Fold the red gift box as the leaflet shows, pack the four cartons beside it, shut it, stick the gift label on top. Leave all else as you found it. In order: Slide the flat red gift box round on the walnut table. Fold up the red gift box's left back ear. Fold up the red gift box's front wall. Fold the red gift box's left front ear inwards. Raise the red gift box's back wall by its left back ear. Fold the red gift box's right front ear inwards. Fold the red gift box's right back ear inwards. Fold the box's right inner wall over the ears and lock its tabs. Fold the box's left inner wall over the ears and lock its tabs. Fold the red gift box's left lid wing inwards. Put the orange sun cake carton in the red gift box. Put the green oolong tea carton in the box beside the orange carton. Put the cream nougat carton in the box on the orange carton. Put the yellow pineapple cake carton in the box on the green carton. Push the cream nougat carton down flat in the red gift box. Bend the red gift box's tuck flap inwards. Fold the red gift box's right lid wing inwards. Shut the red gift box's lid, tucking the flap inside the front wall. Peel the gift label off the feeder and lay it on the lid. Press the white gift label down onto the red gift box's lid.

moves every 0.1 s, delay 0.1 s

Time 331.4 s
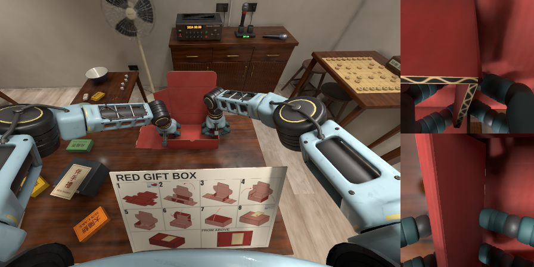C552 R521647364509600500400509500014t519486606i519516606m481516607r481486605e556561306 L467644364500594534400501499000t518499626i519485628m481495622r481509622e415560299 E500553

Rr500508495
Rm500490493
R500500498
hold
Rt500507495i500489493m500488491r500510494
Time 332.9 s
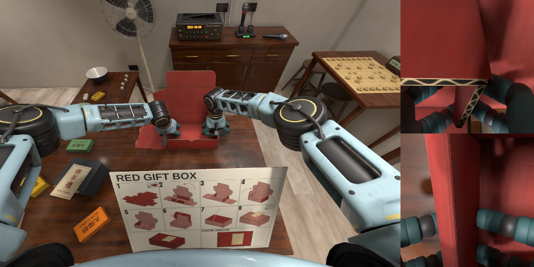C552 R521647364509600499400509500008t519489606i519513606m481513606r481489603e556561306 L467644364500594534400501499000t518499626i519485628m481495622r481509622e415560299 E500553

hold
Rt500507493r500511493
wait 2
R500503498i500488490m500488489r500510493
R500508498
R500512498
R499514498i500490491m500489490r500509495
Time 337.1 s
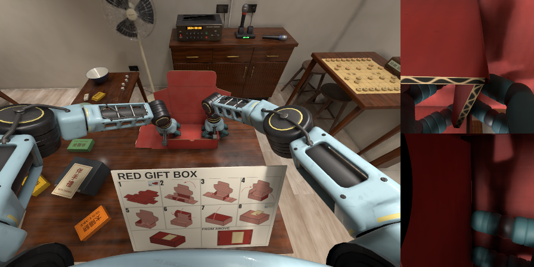C552 R521652366511599502401511500008t519486607i519510603m481510604r481486607e552566306 L467643365501594535400501499000t518498626i519485628m481495622r481509622e416560301 E500553

hold
hold
R502518498
R502519498
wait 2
R502519498
hold
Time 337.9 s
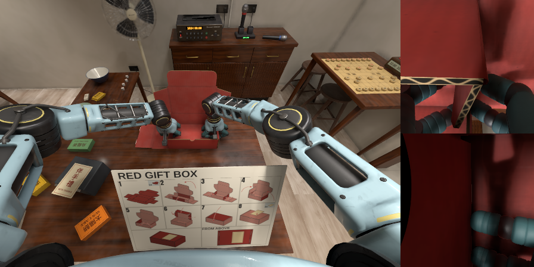C552 R521652366511599503401511500008t519486607i519510603m481510603r481486607e552566306 L467643366501594535400501499000t518498626i519485628m481495622r481509622e416560301 E500553

hold
R502513498500500502500m500501502r500503499
R502507498500500501500t500501500i500500501m500500501r500501500
R502501498499500500500t500499500i500501500m500501500r500499500
R501495498499501500500t500497500i500503500m500503500r500497500
R501489498499501500500
R501485498499500499500
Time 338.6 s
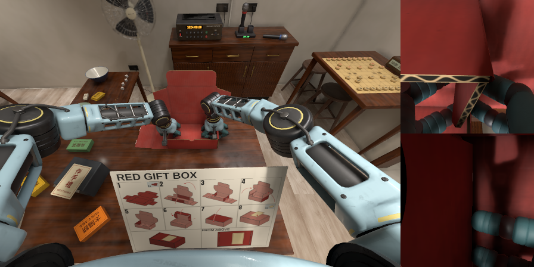C552 R521651364513599501401513500013t519483608i519512603m481512604r481483608e552564305 L467643365501594534400501499000t518498626i519485628m481495622r481509622e415559299 E500553

R501486498499500499500
hold
R501496498t500501499r500501499
hold
hold
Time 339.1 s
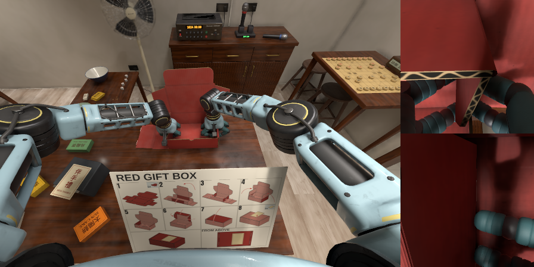C552 R521648364514599500401514500015t519482608i519513603m481513604r481482608e553562306 L467643364501594534400501499000t518498626i519485628m481495622r481509622e415559299 E500553

Rt500501500i500502504m500502504r500502499
Rt500506497i500495501m500495500r500510495
Rt500510493i500489495m500488494r500516489
R500500498t500511492i500486490m500485489r500517488
Rt500510494i500488491m500487491r500516489
Rt500510494i500491495m500491495r500515489
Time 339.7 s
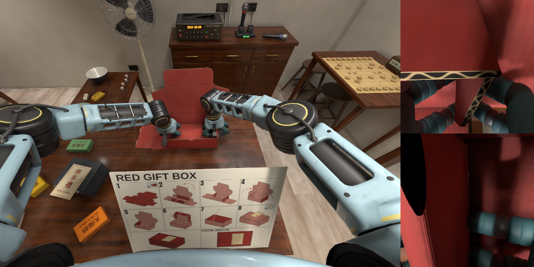C552 R521648364515599500401515500003t519486606i519506602m481506602r481487607e552563305 L467643364501594534400501499000t518498626i519485628m481495622r481509622e414559299 E500553

Ri500492496
Rr500515488
Ri500491494m500491494
Ri500491493
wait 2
R499504498t500507496i500494496m500493496r500512491
R499508498t500506497i500496498m500495498r500510493
R499511497500500502500t500505498i500497499m500497499r500508495
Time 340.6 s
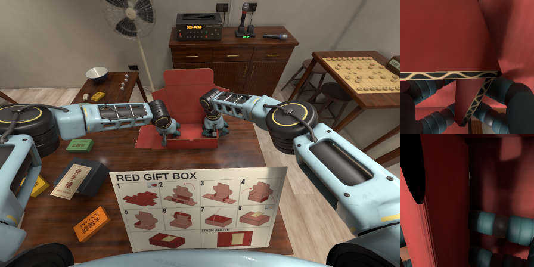C552 R521648364515599500401515500003t519487607i519506603m481507604r481487608e552564305 L467643364501594534400501499000t518498626i519485628m481495622r481509622e415559299 E500553

R499512497t500504498i500498499m500498499r500507495
R499510497501500501500i500499499m500499499
R499511497t500503498i500499500m500499500r500506496
R499512497501500500500i500500501m500500501r500505497
R499513497i500500502m500500502
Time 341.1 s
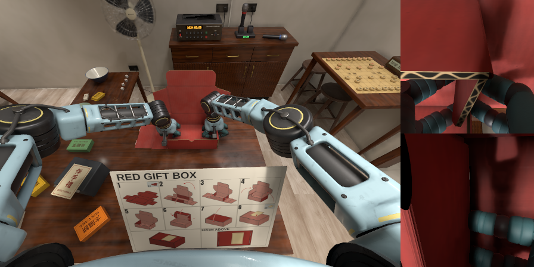C552 R521651365513599501401513501004t519487607i519507603m481507603r481487607e551566305 L467644365500594535400501499000t518498626i519485628m481495622r481509622e415560300 E500553

hold
Rt500503499i500500502r500505498
hold
R499510497500500501500
Ri500501502r500504498
Rt500503499
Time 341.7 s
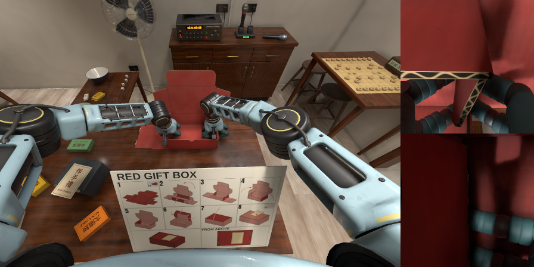C552 R521652365514599502401514501005t519486608i519507603m481507604r481486607e550566305 L467644365501594534400501499000t518498626i519485628m481495622r481509622e415560300 E500553

hold
R500510497500500501500
R500511497501500501500
R500512497e499502499
hold
R499512497501500501500
hold
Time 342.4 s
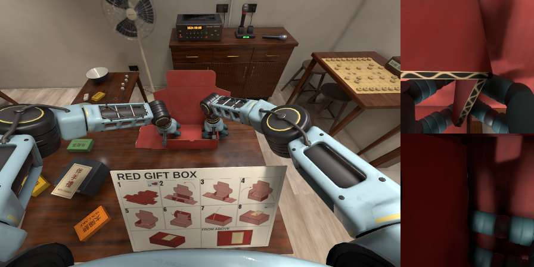C552 R521652365514599503401514500005t519486607i519507603m481507604r481486607e551565306 L467644365501594534400501499000t518498626i519485628m481495622r481509622e415560300 E500553

hold
hold
R500513497502501501500
R500515497
hold
R500515497502500502500
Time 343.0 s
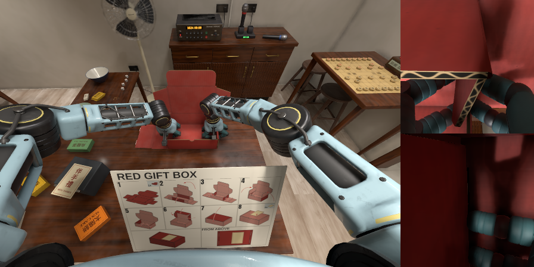C552 R521652365514599504401514501005t519486607i519507602m481507604r481486607e551565306 L467644365501594535400501499000t518498626i519485628m481495622r481509622e415560300 E500553

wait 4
R500516497
R500517497
hold
hold
hold
R500519497
R500520497503500501500
hold
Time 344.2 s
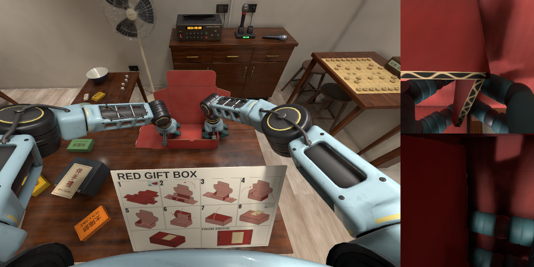C552 R521652366514599504401514501005t519486606i519507602m481507603r481486607e551565306 L467643366501594535400501499000t518498626i519485628m481495622r481509622e415560301 E500553

hold
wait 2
R500515497502501503500t500501500i500501502m500500501r500502499
R500510497501501504500t500501500i500501500m500500501r500499500
R500505497500500504500t500498500i500502500m500502500r500498500
R500500497499500505500t500497500i500504500m500504500r500497500
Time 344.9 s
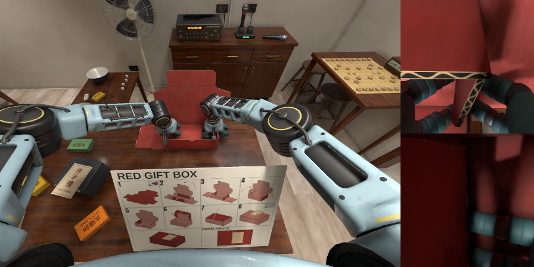C552 R521652365514599504401514501006t518485606i519507602m481507603r481485608e552564306 L467643365501594534400501499000t518498626i519485628m481495622r481509622e415560300 E500553

R501495498499500505500
R502491498499500505500
R502486499498500505500
R502484499
R501487499498500503500
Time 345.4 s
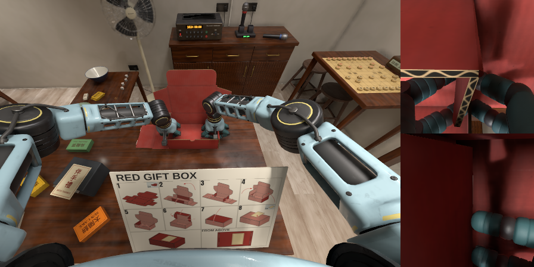C552 R520649364508600501400508500015t518480608i519511602m481511604r481480609e556561306 L467643364501594534400501499000t518498626i519485628m481495622r481509622e415559299 E500553

Rt500503498i500499500r500503498
Rt500503498r500503498
Rr500503498
Rt500503498m500499500r500503498
Rr500503498
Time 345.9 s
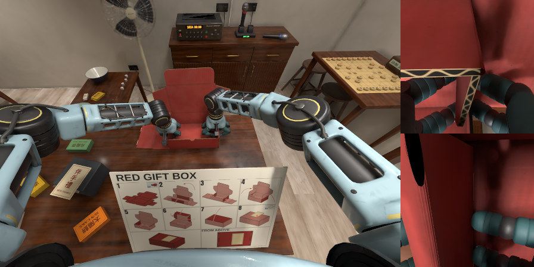C552 R521647364507600500400507500013t518481607i519511603m481511604r481481608e557560306 L467643364501594534400501499000t518498626i519485628m481495622r481509622e415559299 E500553

R500500498t500504499i500498503m500497502r500508496
Rt500509494i500491497m500490495r500515489
R500501498t500513491i500486491m500485489r500521483
Rr500517486
Rt500512492i500487491m500487490r500518487
Rt500511492
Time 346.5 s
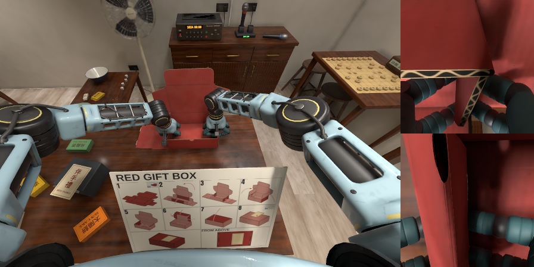C552 R521647364507600500400507500003t519486606i519505603m481506603r481487606e557561306 L467643364501594534400501499000t518498626i519485628m481495622r481509622e414559299 E500553

hold
Ri500487489m500487489
R499499499500500501500
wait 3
R500504498t500508494i500490491m500489491r500514490
R500508498t500506496i500493494m500492495r500511494
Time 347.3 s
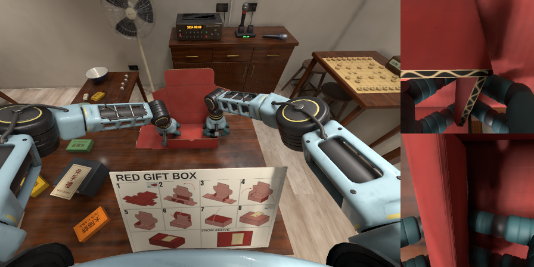C552 R521647364506600500400506501003t519487607i519505604m481506604r481487607e557561306 L467643364501594534400501499000t518498626i519485628m481495622r481509622e414559299 E500553

R500512498t500505498i500495496m500494497r500508496
R500512498t500504498i500496497m500496497r500507497
R501511498t500503498i500497498m500497498r500506497
R501513498r500505498
R501515498i500499502m500498501r500505497
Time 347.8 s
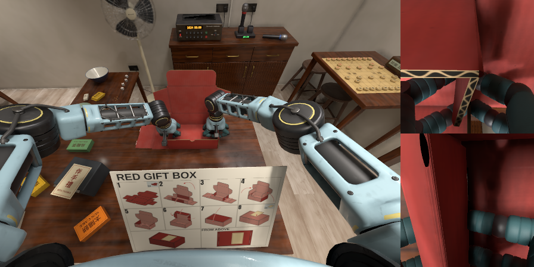C552 R521650365506600500400506501004t519486607i519506603m481507604r481487607e556564307 L467644365500594535400501499000t518498626i519485628m481495622r481509622e415560300 E500553

R501516498t500502499i500500502m500499501
Rt500502500m500499502
Rm500499501r500505498
Ri500500501
hold
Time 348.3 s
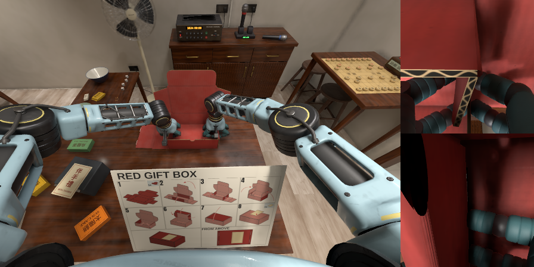C552 R521651366507600501400507501005t519485607i519506604m481507605r481486606e554565307 L467644366501594535400501499000t518498626i519485628m481495622r481509622e415560301 E500553

Rr500505499
Rm500499500
hold
hold
R501514497500500502500
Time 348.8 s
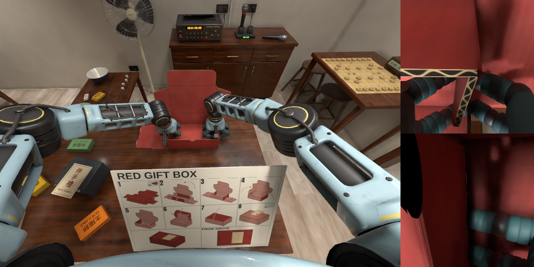C552 R521651366508600501400508501006t519485607i519507605m481507605r481486607e554565307 L467643366501594535400501499000t518498626i519485628m481495622r481509622e415560301 E500553

R501515497
R501515497500500502500
hold
hold
hold
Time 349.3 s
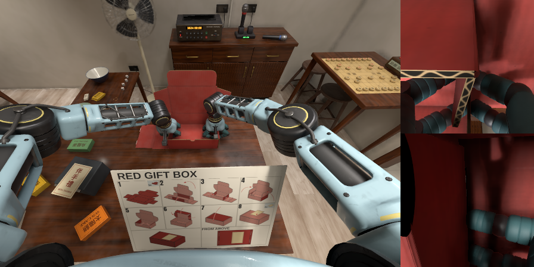C552 R521651366508600502400508501006t519485607i519506605m481507605r481486607e554565307 L467643365501594534400501499000t518498626i519485628m481495622r481509622e415560301 E500553

Re499503499
Re496500500
Re494496500
hold
Re494496499
hold
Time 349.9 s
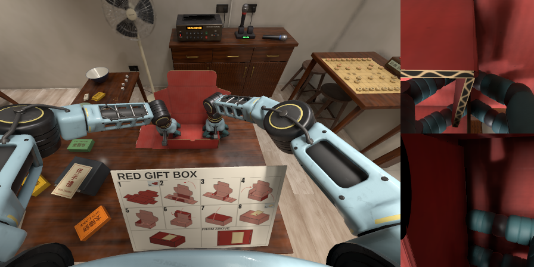C552 R521652366509600502400509501006t519484607i519506604m481507605r481486608e552562307 L467643365501594534400501499000t518498626i519485628m481495622r481509622e415560301 E500553

hold
hold
hold
hold
R501507497499500502500 Lt500488492i500515495m500507497r500491495
